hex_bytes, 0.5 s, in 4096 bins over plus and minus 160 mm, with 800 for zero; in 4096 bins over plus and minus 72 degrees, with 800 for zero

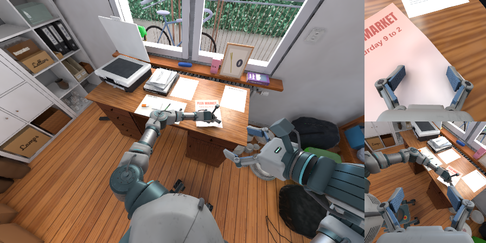R 164 333 159, -47 58 66, 75 -12 64, 96. L 263 805 585, 48 74 47, 71 -2 -70, 96. Base. Camera 813, 0 83 57, 100 0 0

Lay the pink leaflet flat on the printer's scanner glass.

7FB7FF7F78008008000008028067FD8008008000008037F6800
